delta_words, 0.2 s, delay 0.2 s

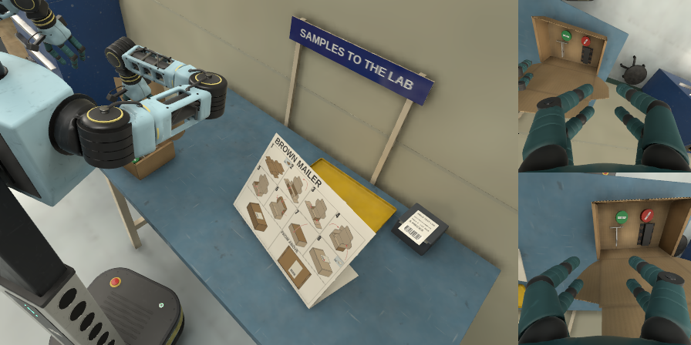R -329 715 905, 7 99 11, -75 -2 66, 65, tips 19 -41 131, 19 41 132, -19 41 131, -19 -40 131. L -553 591 998, 12 96 25, -91 0 41, 30, tips 19 23 131, 19 -23 131, -19 -23 131, -19 23 131. Base. Camera 956, 4 73 68, 100 -6 0

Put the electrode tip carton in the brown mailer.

R right 88 up 48 near 45 tipaway 2 cw 5 tipright 1 open 1t500500500i500500500m500500500r500500500 L right 0 tipaway 0 open 1i500500500m500500500r500500500 B500500500
